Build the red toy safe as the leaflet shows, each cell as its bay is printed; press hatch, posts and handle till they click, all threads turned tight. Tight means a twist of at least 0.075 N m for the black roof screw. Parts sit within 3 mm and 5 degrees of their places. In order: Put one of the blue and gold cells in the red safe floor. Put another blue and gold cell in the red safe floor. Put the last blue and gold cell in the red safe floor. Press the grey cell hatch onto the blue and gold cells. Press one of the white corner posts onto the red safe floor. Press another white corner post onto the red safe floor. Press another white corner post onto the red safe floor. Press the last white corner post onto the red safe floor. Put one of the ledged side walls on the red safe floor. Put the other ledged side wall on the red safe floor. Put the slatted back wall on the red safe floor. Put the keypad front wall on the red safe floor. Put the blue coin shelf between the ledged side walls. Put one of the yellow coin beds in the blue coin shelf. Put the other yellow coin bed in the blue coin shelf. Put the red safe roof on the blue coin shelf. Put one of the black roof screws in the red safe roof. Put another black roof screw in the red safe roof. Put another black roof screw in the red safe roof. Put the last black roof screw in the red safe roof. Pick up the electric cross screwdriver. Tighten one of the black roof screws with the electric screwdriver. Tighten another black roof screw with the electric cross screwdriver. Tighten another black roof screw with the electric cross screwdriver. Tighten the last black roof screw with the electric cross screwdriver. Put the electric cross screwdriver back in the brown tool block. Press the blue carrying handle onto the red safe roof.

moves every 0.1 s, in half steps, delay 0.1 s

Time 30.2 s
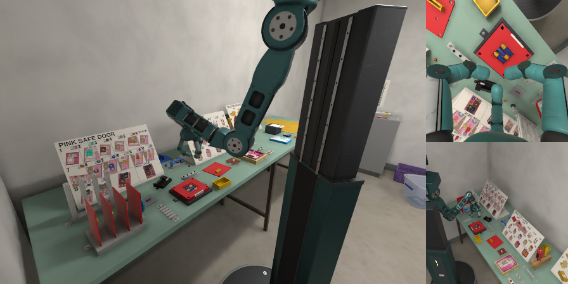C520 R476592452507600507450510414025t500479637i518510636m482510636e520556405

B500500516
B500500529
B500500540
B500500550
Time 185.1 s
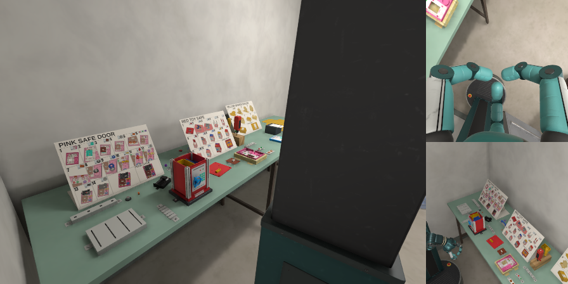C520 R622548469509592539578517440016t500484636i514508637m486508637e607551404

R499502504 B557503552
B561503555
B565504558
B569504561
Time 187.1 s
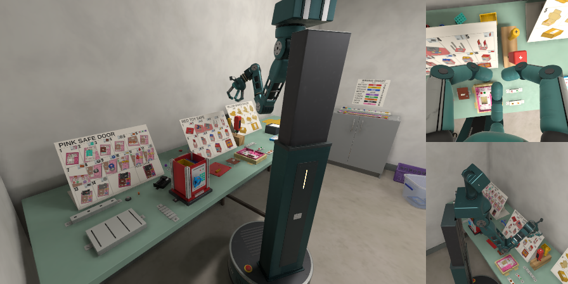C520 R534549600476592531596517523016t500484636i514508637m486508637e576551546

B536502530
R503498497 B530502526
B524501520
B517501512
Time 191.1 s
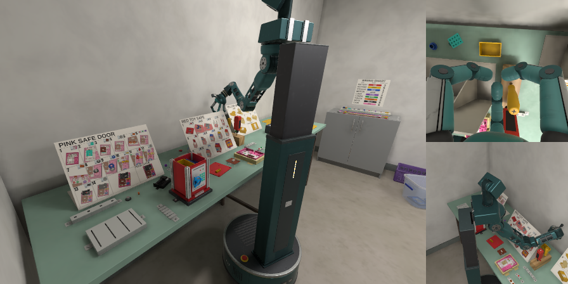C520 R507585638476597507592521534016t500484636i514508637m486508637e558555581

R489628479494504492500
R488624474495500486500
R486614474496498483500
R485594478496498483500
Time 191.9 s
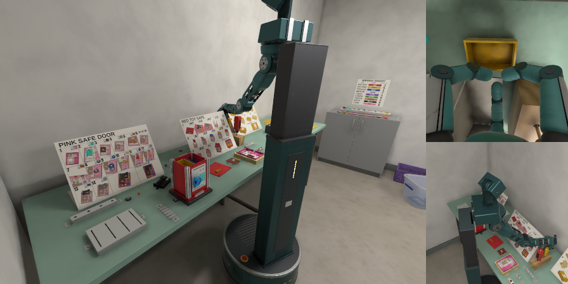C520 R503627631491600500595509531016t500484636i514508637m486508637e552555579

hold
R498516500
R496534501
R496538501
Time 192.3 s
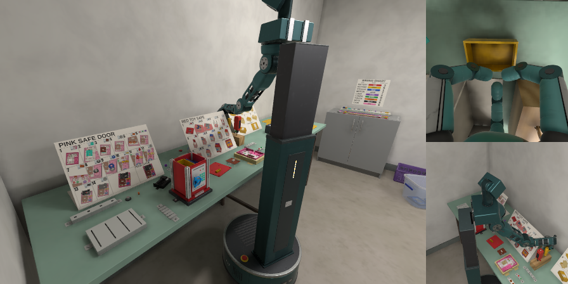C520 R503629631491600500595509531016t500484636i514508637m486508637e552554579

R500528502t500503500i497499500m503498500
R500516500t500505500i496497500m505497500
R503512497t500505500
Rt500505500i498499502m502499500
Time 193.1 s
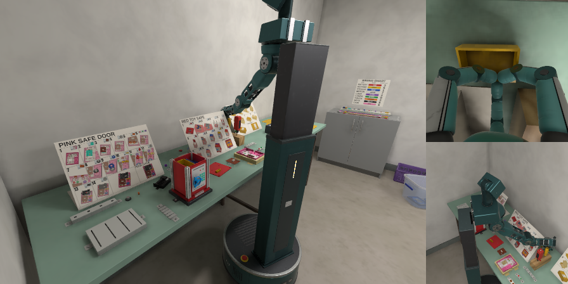C520 R502634632491600501595508531005t500491636i508505635m488507637e550550583

hold
Ri496498500
Rt500502498i499499499m502499499
Rt500503498i497499498m504498498
Rt500500498i500500498m502499498
R500508492t500493499i505503500m498501499
R500500490t500488500i508504501m496502500
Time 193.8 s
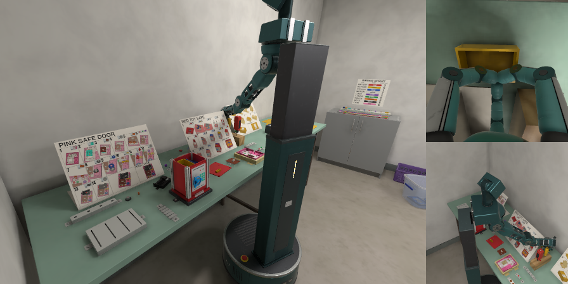C520 R502634632491600502595508531003t500493636i508505635m488507636e550550583

R498488489i508505502m496503501
R498472491496500501500i507504502m497502501
R498462493t500498500i503502501
R499466494498500501500
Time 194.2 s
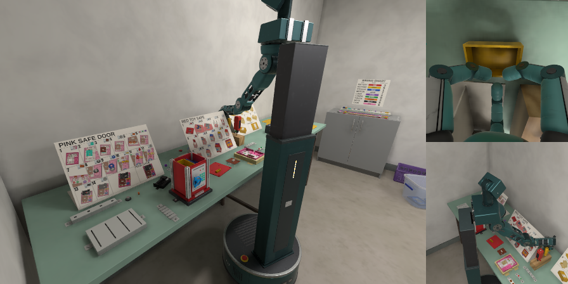C520 R501630630491600499595509531020t500482637i516509637m485509637e551553580

R499474496i499500500
R500486498
R500496500
hold
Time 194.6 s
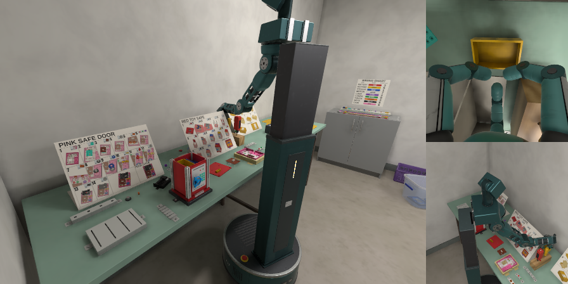C520 R501626629490600499595510531020t500482637i516509637m484509637e552556578

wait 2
Rt500492506i506504506m493504506
Rt500476515i524514516m476514516
Rt500454517i541524517m459524517
Rt500448510i548528509m452528509
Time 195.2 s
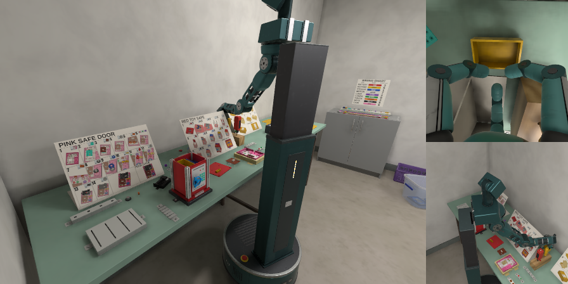C520 R501626629490600499595510531036t500473643i523513644m477513644e552556578

Rt500461502i534520501m466520501
Rt500476497i520512497m480512497
hold
Rt500495499
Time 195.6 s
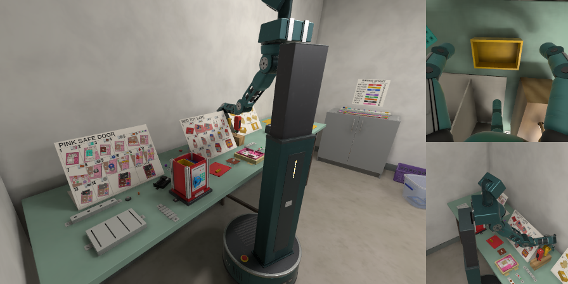C520 R501626629490600499595510531139t500423654i567539654m433539654e552555578

hold
Rt500512500i495497500m505497500
Rt500515500i490494500m510494500
Ri490494500m510494500
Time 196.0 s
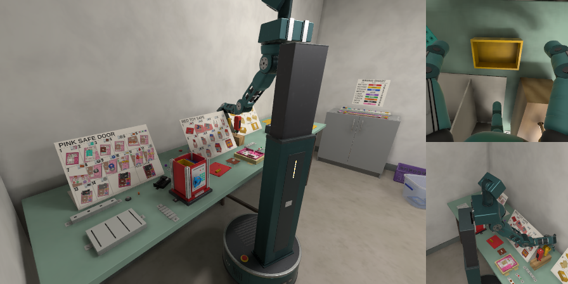C520 R501626629490600499595510531148t500418653i572541652m428541652e552555578

Rt500507500i490494500m510494500
Rt500505500i490494500m510494500
Rt500504500i490494500m510494500
Rt500505500i490494500m510494500
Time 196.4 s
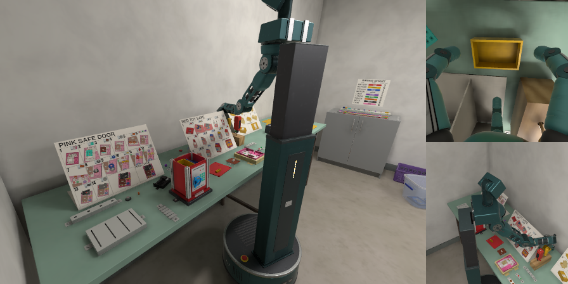C520 R501626629490600499595510531118t500432653i558534653m442534653e552555578

Rt500506500i490494500m510494500
Rt500507500i490494500m510494500
Rt500508500i490494500m510494500
Rt500509500i490494500m510494500
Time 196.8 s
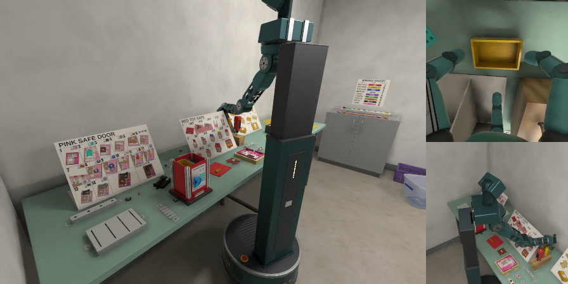C520 R501626629490600499595510531098t500438653i548528653m452528653e552555578

Rt500509500i490494500m510494500
Rt500508500i490494500m510494500
Rt500510500i489494500m511494500
Rt500512500i489494500m511494500
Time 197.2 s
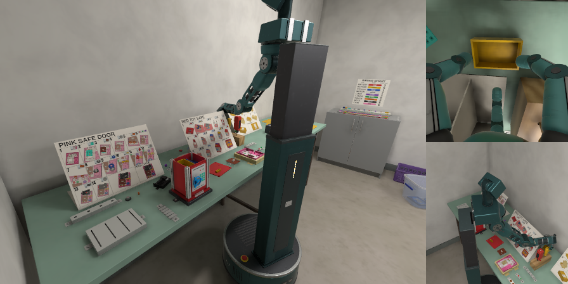C520 R501626629490600499595510531070t500450653i535520653m465520653e552555578

Rt500512500i489494500m511494500
Rt500512500i489494500m511494500
Rt500513500i491495500m509495500
Rt500513500i495497500m505497500
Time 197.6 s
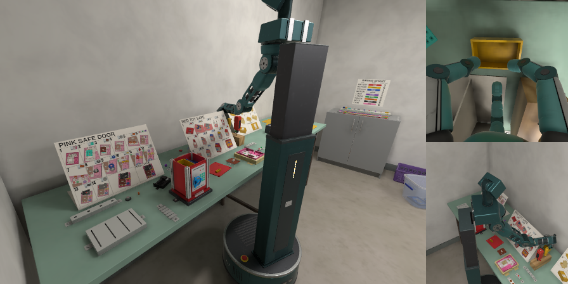C520 R501626629490600499595510531042t500464653i522513653m478513653e552555578

Rt500513500i496498500m504498500
Rt500502499i496498498m504498498
Rt500504498i492495496m508495496
Rt500502500i499500500m501500500
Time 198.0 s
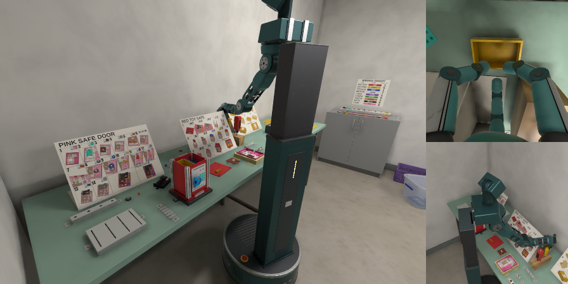C520 R501626629490600499595510531023t500478653i516509653m484509653e552555578

Rt500506499i496498499m504498499
Rt500508498i493496497m507496497
Rt500501500i503502501m497502501
Rt500499501i505503502m495503502
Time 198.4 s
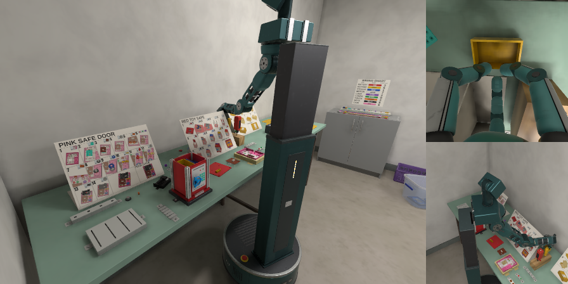C520 R501626629490600499595510531012t500483651i511506651m489506651e552555578

hold
Rt500499501
hold
hold
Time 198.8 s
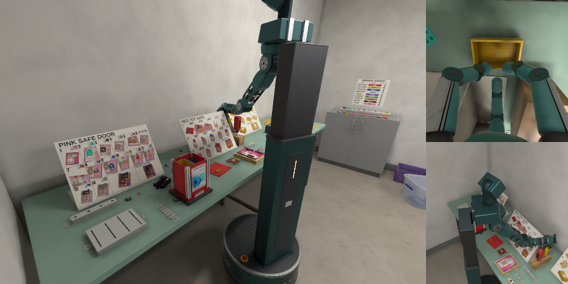C520 R501626629490600499595510531020t500482652i516509652m484509652e552555578

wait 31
R499514504
R499526506501502502500
R499526506
R500522502502500500500t500503500i498499500m502499500
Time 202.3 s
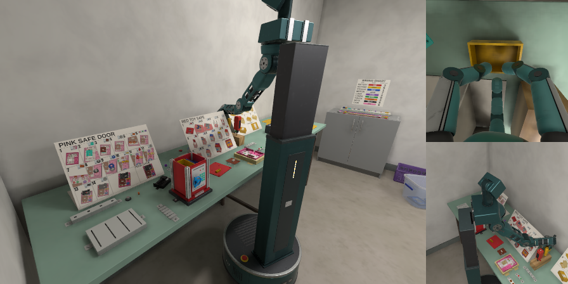C520 R501629630489599499595510530020t500482652i516509652m484509652e551554579

R500514500t500505500i496498500m504498500
Rt500505500
R500502500t500505500i496497500m504497500
Rt500505500i496497500m504497500
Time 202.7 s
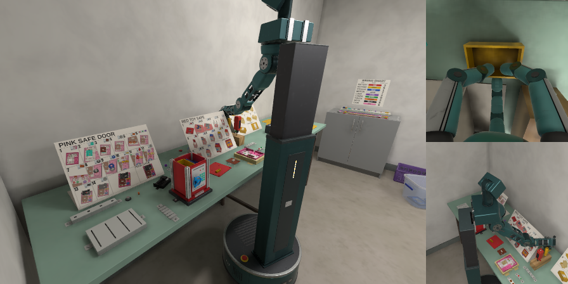C520 R501632630489599500595510531012t500486652i513507653m487507653e551553580

Rt500505500i496497500m504497500
Rt500505500i495497500m505497500
Rt500499500i495497500m500500499
R500500500i495497500
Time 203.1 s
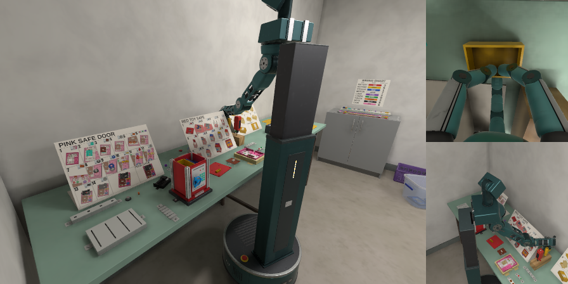C520 R501632630489599500595510531004t500491653i509505653m490506654e551553580

Rt500506497i494496496m509495495
Rt500512495i488493491m515491492
Rt500515492i485491487m520489488
Rt500513493i485491489
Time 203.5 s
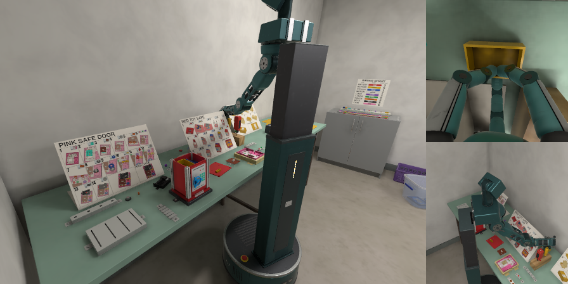C520 R501632630490599500595510531001t500492652i506504652m490506653e551553580

R500498500
R500492500
R500482500
R504464501501500502500
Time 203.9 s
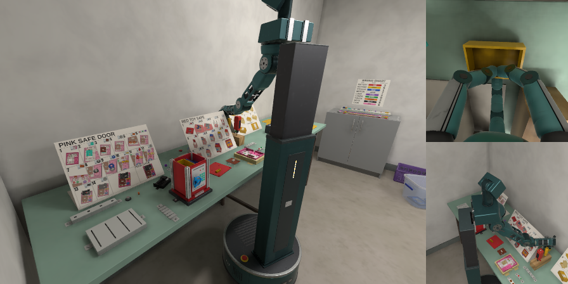C520 R501631630489599500595510531000t500493652i506503652m491505653e551553580

R507446506503498503500
R517426514506496508500
R525408525509494513500
R527394531509494515500
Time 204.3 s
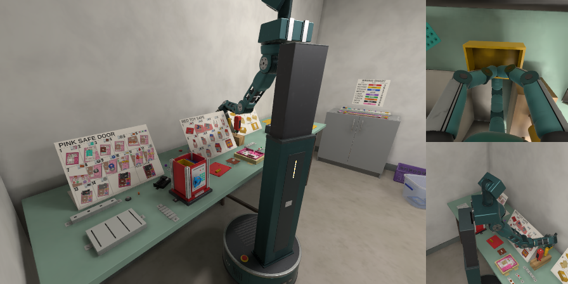C520 R503618633485599503594513533000t500493652i506503652m491505652e554557577

R521386532509494513500
R509382521510498509500
R497384505511500505500
R486382490512504503500
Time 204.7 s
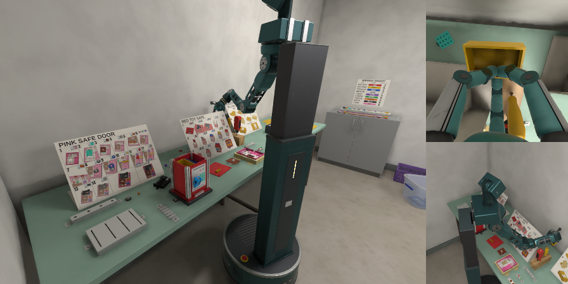C520 R507594638477597511591518537000t500493652i506503652m491505652e558557578

R480382481512506503500
R482386473511506505500
R483394469511506507500
R488414472508506508500
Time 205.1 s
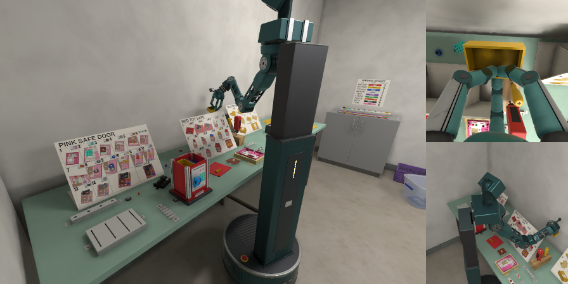C520 R503569634474595520592518535000t500493652i506503652m491505653e555556579

R491440479507504506500
R495468488
hold
hold
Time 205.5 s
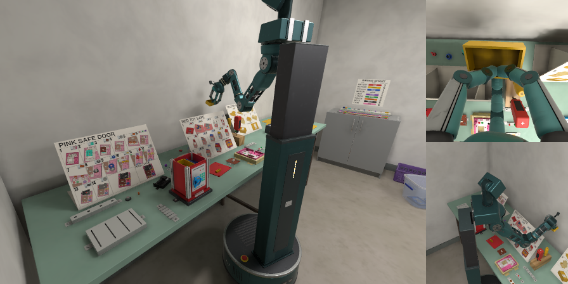C520 R501558630472593525592519533000t500493652i506503652m491505653e553555579

hold
hold
hold
B499500503
B494500510
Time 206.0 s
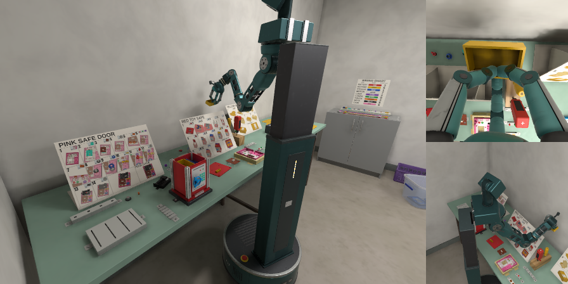C520 R501558630472593525592519533000t500493652i506503652m491505653e553555579

B488500522
B481499534
R500496492 B475499546
B469499555
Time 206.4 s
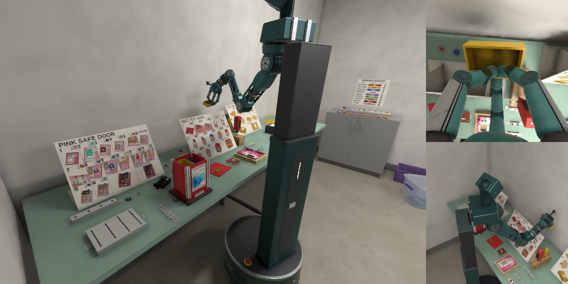C520 R495558619470593522590519540000t500493652i506503652m491505653e551555573

B465498563
R500498498 B462497570
B459497575
B456497577
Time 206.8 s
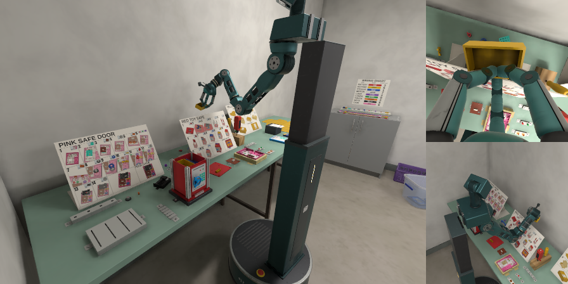C520 R483558586466593516580519556000t500493652i506503652m491505653e547555554

B455497579
R503498497 B455497580
B457497579
B459497575
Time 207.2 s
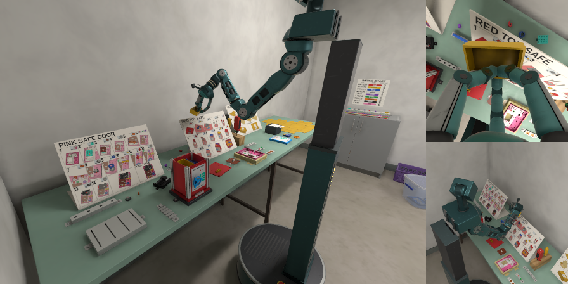C520 R478558544464593508565519573000t500493652i506503652m491505653e547555528

B461497569
B465498562
R501500504 B470498553
B476498543
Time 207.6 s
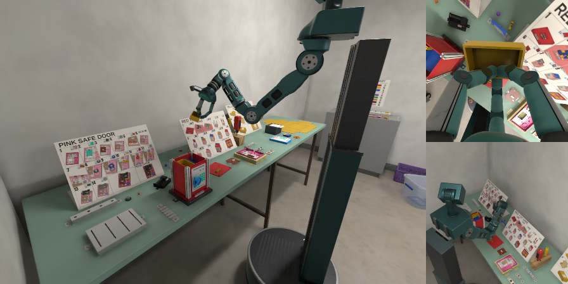C520 R481558512463593502551519584000t500493652i506503652m491505653e553555505

B481499533
B487499521
R497502505 B494499510
hold
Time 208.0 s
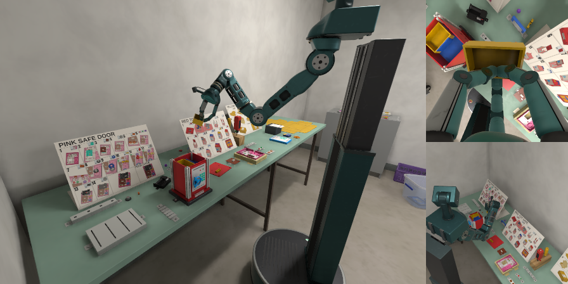C520 R485558493463593498542519589000t500493652i506503652m491505653e557555495

hold
hold
hold
hold
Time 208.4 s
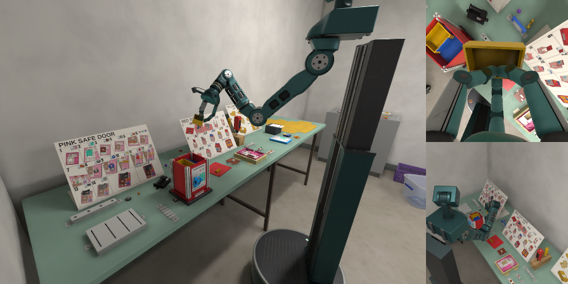C520 R485558494463593497542519589000t500493652i506503652m491505653e557555494

hold
hold
R500500502
hold
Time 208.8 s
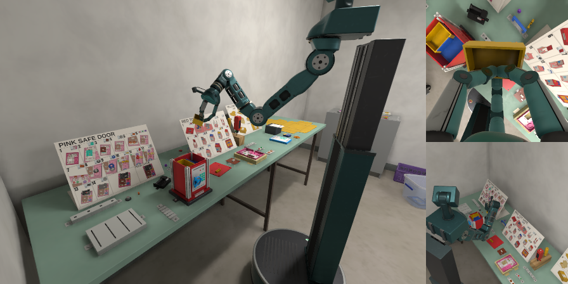C520 R485558494463593497541519589000t500493652i506503652m491505653e557555494

hold
R480512491506482499500 B500500500
R453526482515464499500
R426542474525444500500
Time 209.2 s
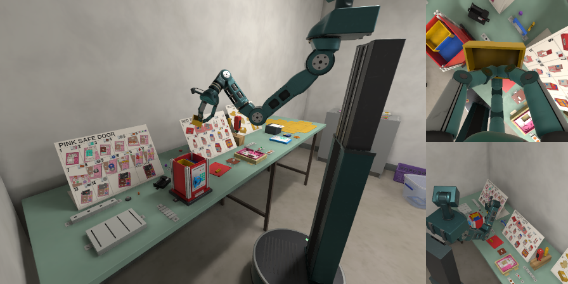C520 R482560493463593497534516593000t500493652i506503652m491505653e556554494

R411552468531430499500
R413548466531422499500
R426540467529422501500
R442534469530422503500
